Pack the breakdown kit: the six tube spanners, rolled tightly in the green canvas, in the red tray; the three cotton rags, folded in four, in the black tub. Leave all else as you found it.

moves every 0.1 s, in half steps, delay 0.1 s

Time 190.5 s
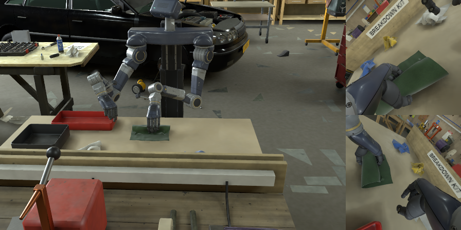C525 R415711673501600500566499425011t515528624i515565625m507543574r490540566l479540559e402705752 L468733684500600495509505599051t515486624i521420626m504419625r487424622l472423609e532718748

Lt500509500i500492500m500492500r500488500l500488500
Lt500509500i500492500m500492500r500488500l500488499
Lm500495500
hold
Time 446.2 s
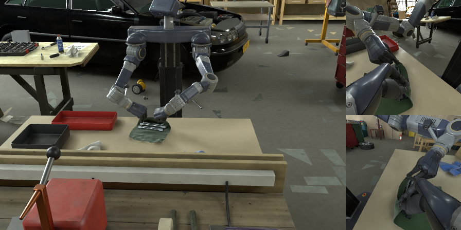C525 R456722700515586548596500471000t515539625i517551626m506545563r490543556l478542551e410703751 L485722691512586549595504470000t515460625i524451625m505450625r490457556l478458551e552674713

R500494500e487488493 L500492500
R499492499e488488495 L500492500
R500492500e490488493 L499492499
R501494499e490488493
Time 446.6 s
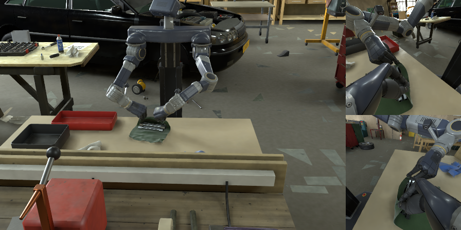C525 R456720699515586548596500471000t514539625i517551626m506545563r490543556l478542551e407701750 L485720690512586549595504470000t515460625i524451625m505450625r490457556l478458551e551673713

R501496499e490490493 L500494500
R500496500e488490495
R500496503
hold
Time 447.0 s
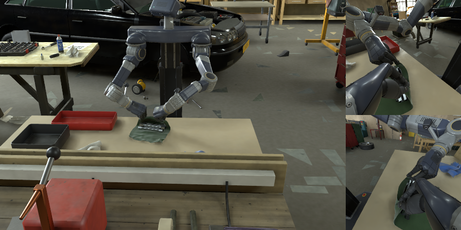C525 R455720699515586548596500470000t514539625i517551626m506545563r490543556l478542551e405699750 L484720690512586549595504470000t515460625i524451625m505450625r490457556l478458551e550672713

hold
hold
R501498501 L503498500
R501496499 L503496500499500499500
R500494497 L500492500
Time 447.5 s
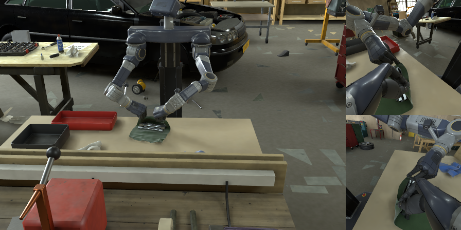C525 R456719698515586548596500470000t515539625i517551626m506545563r490543556l478542551e405699750 L485720689512586549595503470000t515460625i524451625m505450625r490457556l478458551e550672713

R500492497 L500492500
R500492500 L501494499
R500492500 L501494499
R500494497501502501500 L499492499
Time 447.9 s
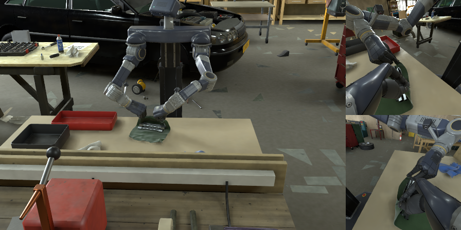C525 R455718698515586548596500470000t515539625i517551626m506545563r490543556l478542551e405698749 L485718689513586549595503470000t515460625i524451625m505450625r490457556l478458551e550671712

R500494497 L499492499
R500494500500500500500
R501496501 L501496501
hold
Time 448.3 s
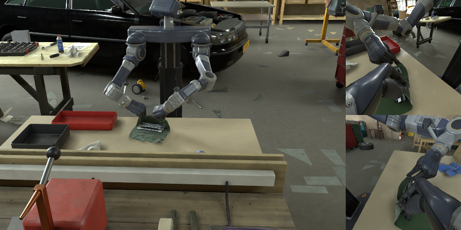C525 R455717697515586548595500470000t514539625i517551626m506545563r490543556l478542551e405698748 L484717688513586549595503470000t515460625i524451625m505450625r490457556l478458551e549671712

hold
hold
hold
hold
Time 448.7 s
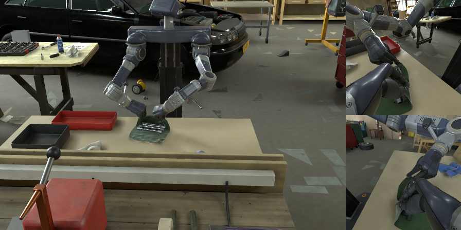C525 R455717697515586548595500470000t514539625i517551626m506545563r490543556l478542551e405698748 L484717688513586549595503470000t515460625i524451625m505450625r490457556l478458551e549671712

hold
hold
hold
R497500500 L503500500499500501500
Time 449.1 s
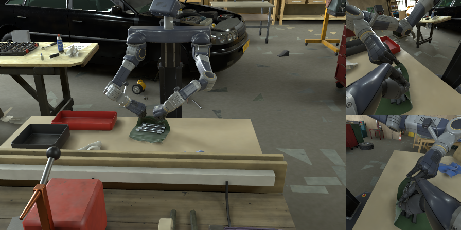C525 R455717697515586548595500470000t514539625i517551626m506545563r490543556l478542551e405698748 L484717688513586549595503470000t515460625i524451625m505450625r490457556l478458551e549671712

R496502499 L504502496
R493504496503500500500 L504506493497500500500
R493506493 L505506491497500500500
R493508493501500499500 L507506490496500502500
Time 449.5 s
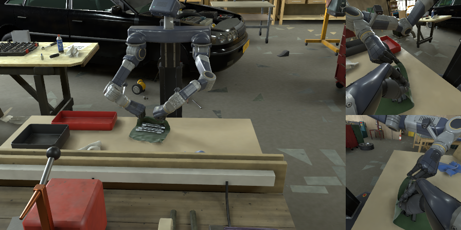C525 R453719696515585550595500470000t514539625i517551626m506545563r490543556l478542551e405697747 L485719686512587547595503470000t515460625i524451625m505450625r490457556l478458551e548670712

R491506495501498499500 L505506491
R491506495503498500500 L505506494
R493506496503500500500 L505504494499500501500
R494504497 L504502496
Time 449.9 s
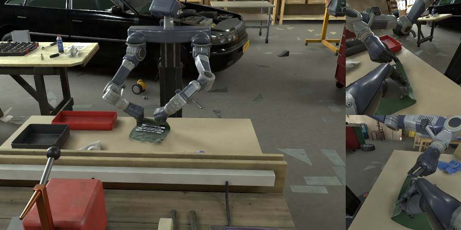C525 R451720694516584551596500471000t514539625i517551626m506545563r490543556l478542551e405696746 L486720684511588546595504470000t515460625i524451625m505450625r490457556l478458551e547670712

R496502499 L503502497497500500500
hold
hold
R501498501
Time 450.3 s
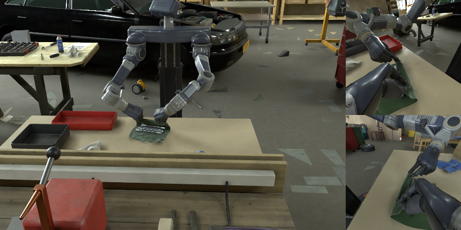C525 R451721694516584552596500470000t514539625i517551626m506545563r490543556l478542551e405696746 L486721683511589545595503470000t515460625i524451625m505450625r490457556l478458551e546670712

hold
hold
hold
hold
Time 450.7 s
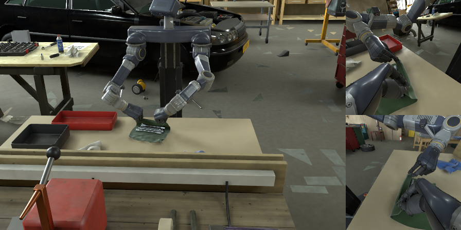C525 R451721694516584551596500470000t514539625i517551626m506545563r490543556l478542551e405696746 L486721683511589545595503470000t515460625i524451625m505450625r490457556l478458551e546670712

hold
R502498507 L503498506 B501500500
R502498510 L503498511 B504500500
R502500515 L504500517 B507500500
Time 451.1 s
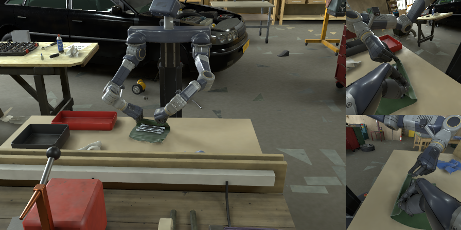C525 R451720694516584551596500470000t514539625i517551626m506545563r490543556l478542551e405696746 L486720683511589545595503470000t515460625i524451625m505450626r490457556l478458551e547671711

R504500520 L504500520 B509500500
R502500524 L504500522 B511500500
R501498528 L503498530e527508506 B513500500
R503498530 L504498531e528506505 B514500500
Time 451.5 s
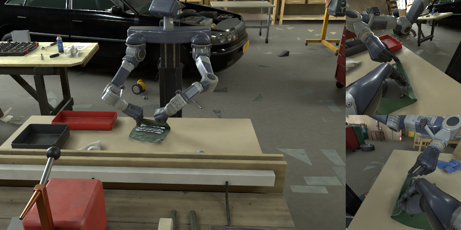C525 R451721694516584551595500470000t514539625i517551626m506545563r490543556l478542551e404699745 L486721683511589545595503470000t515460625i524451625m505450626r490457556l478458551e553673708

R503498530 L504498528 B514500500
R502500527 L502500527 B513500500
R502500524 L502498524 B511500500
R502498518 L504498520 B509500500
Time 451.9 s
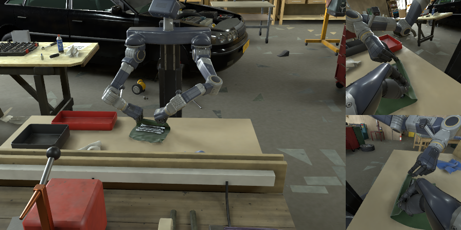C525 R451721694516584551595500470000t514539625i517551626m506545563r490543556l478542551e404703744 L486721683511588545595503470000t515460625i524451625m505450626r490457556l478458551e558675704

R502498513 L503498514 B506500500
R500498508 L502498507
hold
R502498504
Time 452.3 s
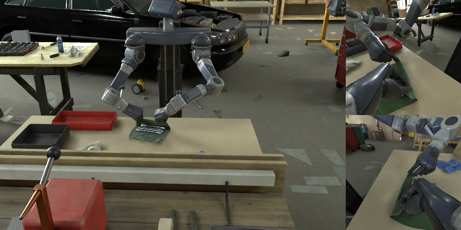C525 R451721694516584551596500470000t514539625i517551626m506545563r490543556l478542551e404703743 L486721683511588545595503470000t515460625i524451625m505450626r490457556l478458551e559676703

hold
hold
hold
hold
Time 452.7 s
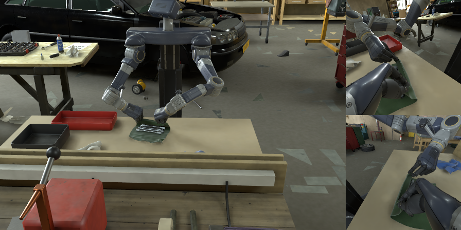C525 R451721694516584552596500470000t514539625i517551626m506545563r490543556l478542551e404703743 L486721683511588545595503470000t515460625i524451625m505450626r490457556l478458551e559676703

hold
R500500500503500500500 L500500500504500498500
R498502496506500497500e491488489 L500502494508500497500
R497504492508500497500e488482486 L498506490513500495500
R495506490510500498500e491480483 L497506489515500495500
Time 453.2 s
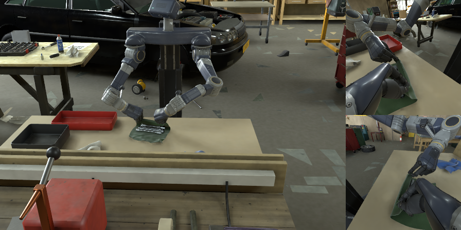C525 R451721693517582554596500470000t514539625i517551626m506545563r490543556l478542551e402701742 L486721682513586549595503470000t515460625i524451625m505450626r490457556l478458551e554675702

R495506490510500498500e492482482 L498506490515502495500
R495504490510500495500e494482480 L500506489515502495500
R497504492510500495500e495482482 L500506489515500495500
R497504492508500497500e495482482 L500504492513500495500
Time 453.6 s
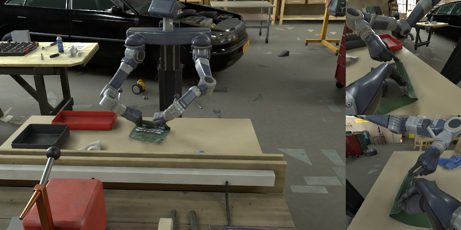C525 R450722691519577560596500470000t514539625i517551626m506545563r490543556l478542551e401698738 L485722679516579559595504470000t515459625i524451625m505450626r490457556l478458551e542673700

R497504494507500498500 L500504497508500497500
R500502497 L500502500506500497500
hold
R501498501
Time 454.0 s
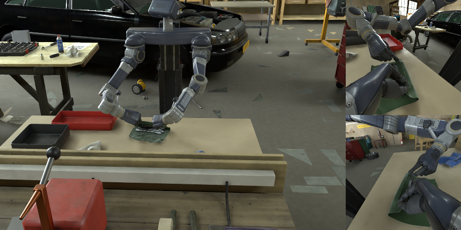C525 R449723689520575564596500470000t515539625i517551626m506545563r490543556l478542551e401696737 L484723678517574564596503471000t515459625i524451625m505450626r490457556l478458551e533671701

hold
L504498504500500500500
hold
hold
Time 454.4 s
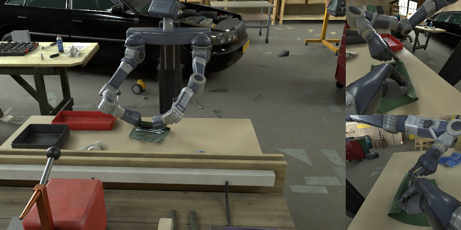C525 R449723689520575563596500470000t515539625i517551626m506545563r490543556l478542551e401696737 L485723678518574565596503471000t515459625i524451625m505450626r490457556l478458551e533671701

R500502500503500500500 L500500503499500501500
R500506497 L501502501494500503500
R500508497 L503506500492500503500
R500510494503500500500 L504508498489500503500
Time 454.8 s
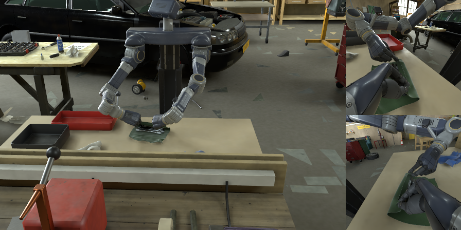C525 R449724688520574564595500470000t515539625i517551626m506545563r490543556l478542551e401696736 L484724677516577562595504470000t515459625i524451625m505450626r490457556l478458551e535671700

R500510494 L501508499489500503500
R498510496 L501510499492500503500
R498510496501500499500 L501510499492500503500
R498510496 L501508499493500502500
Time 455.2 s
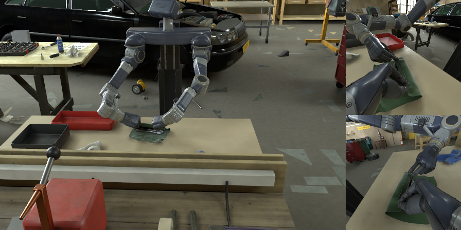C525 R448727687521572566595500470000t515539625i517551626m506545563r490543556l478542551e402695734 L484727676515581556595504470000t515459625i524451625m505450626r490457556l478458551e539673700

R500506497 L501506499496500502500
R500504500501500501500 L501504501497500500500
hold
hold
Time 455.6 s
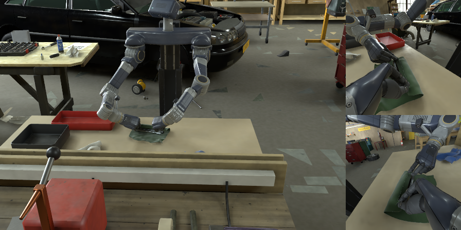C525 R448728686521572567595500470000t515539625i517551626m506545563r490543556l478542551e403695733 L484728675514583555595503470000t515459625i524451625m505450626r490457556l478458551e539673701

hold
L502500504499500501500
hold
hold
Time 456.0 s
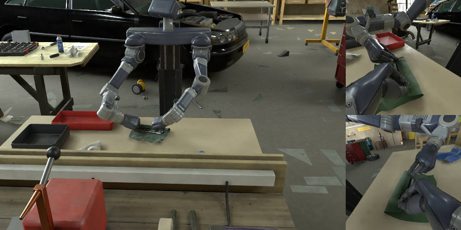C525 R448728686521572567595500470000t515539625i517551626m506545563r490543556l478542551e403695733 L484728675514583554595504470000t515459625i524451625m505450626r490457556l478458551e540673701

hold
hold
hold
hold
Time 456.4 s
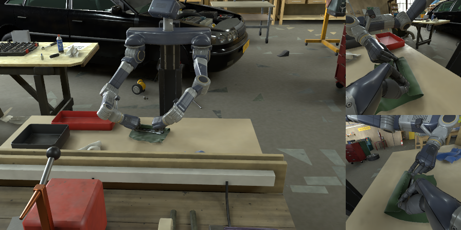C525 R448728686521572567595500470000t515539625i517551626m506545563r490543556l478542551e403695733 L484728675514583554595504470000t515459625i524451625m505450626r490457556l478458551e540673701

hold
hold
hold
hold
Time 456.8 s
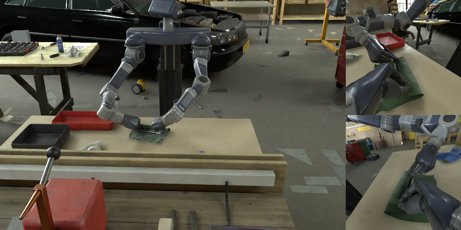C525 R448728686521572567595500470000t515539625i517551626m506545563r490543556l478542551e403695733 L484728675514583554595504470000t515459625i524451625m505450626r490457556l478458551e539673701

hold
hold
hold
hold
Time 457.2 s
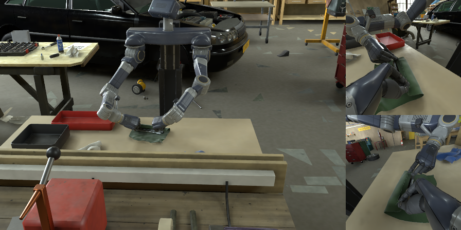C525 R448728686521572567595500470000t515539625i517551626m506545563r490543556l478542551e403695733 L484728675514583554595504470000t515459625i524451625m505450626r490457556l478458551e539673701

hold
hold
hold
hold
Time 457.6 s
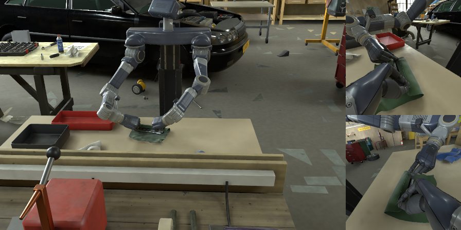C525 R448728686521572567595500470000t515539625i517551626m506545563r490543556l478542551e403695733 L484728675514583554595504470000t515459625i524451625m505450626r490457556l478458551e539673701

hold
hold
hold
hold
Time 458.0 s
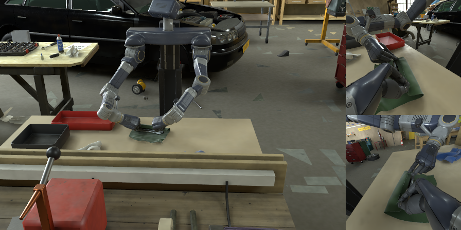C525 R448728686521572567595500470000t515539625i517551626m506545563r490543556l478542551e403695733 L484728675514583554595504470000t515459625i524451625m505450626r490457556l478458551e539673701

hold
hold
hold
hold
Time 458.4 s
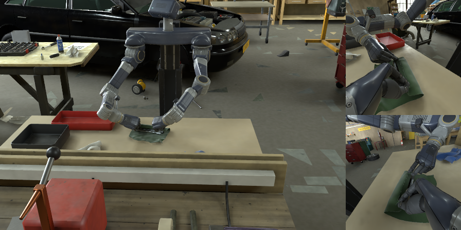C525 R448728686521572567595500470000t515539625i517551626m506545563r490543556l478542551e403695733 L484728675514583554595504470000t515459625i524451625m505450626r490457556l478458551e539673701

hold
hold
hold
hold
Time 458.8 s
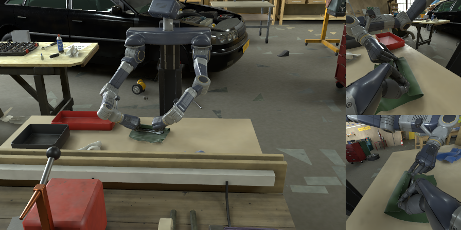C525 R448728686521572567595500470000t515539625i517551626m506545563r490543556l478542551e403695733 L484728675514583554595504470000t515459625i524451625m505450626r490457556l478458551e539673701

hold
hold
hold
hold
hold
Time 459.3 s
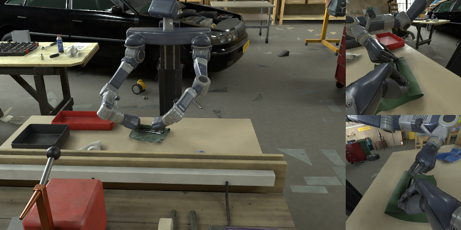C525 R448728686521572567595500470000t515539625i517551626m506545563r490543556l478542551e403695733 L484728675514583554595504470000t515459625i524451625m505450626r490457556l478458551e539673701

hold
hold
hold
hold
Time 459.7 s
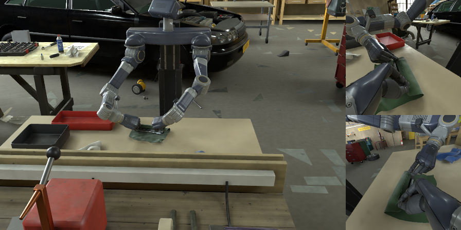C525 R448728686521572567595500470000t515539625i517551626m506545563r490543556l478542551e403695733 L484728675514583554595504470000t515459625i524451625m505450626r490457556l478458551e539673701

hold
hold
hold
hold
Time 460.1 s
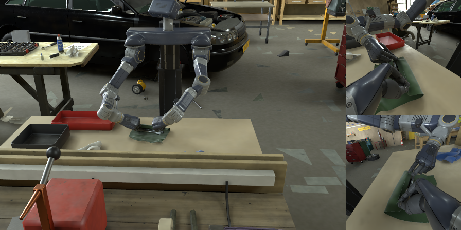C525 R448728686521572567595500470000t515539625i517551626m506545563r490543556l478542551e403695733 L484728675514583554595504470000t515459625i524451625m505450626r490457556l478458551e539673701

hold
hold
hold
hold
